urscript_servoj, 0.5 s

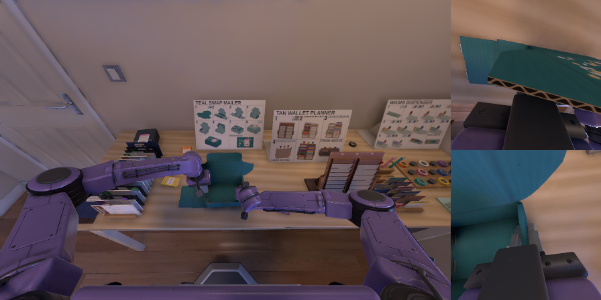R joints 62 38 80 112 -139 -84 115, 490 -89 26, 63 1 -78, 5 -100 2, 14. L joints 81 39 77 103 -76 -76 89, 465 94 65, 1 -17 -99, 6 -98 17, 0. Torso joints 799. Base. Head 0 48. Camera 124 0 714, 67 0 -74, 0 -100 0
servoj([1.0760, 0.6579, 1.3914, 1.9473, -2.4194, -1.4720, 1.9995]) # right
rq_move(216) # right
servoj([1.4187, 0.6893, 1.3372, 1.7922, -1.3279, -1.3190, 1.5477]) # left
rq_move(255) # left
set_torso([0.799])
set_base([0.000, 0.000, 0.0000])
set_head([-0.0004, 0.8357])

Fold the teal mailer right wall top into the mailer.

servoj([1.0588, 0.6336, 1.3698, 1.8993, -2.4604, -1.4473, 2.0037]) # right
rq_move(228) # right
servoj([1.4148, 0.6835, 1.3387, 1.7766, -1.3185, -1.3196, 1.5351]) # left
rq_move(254) # left
set_torso([0.798])
set_head([-0.0013, 0.8346])
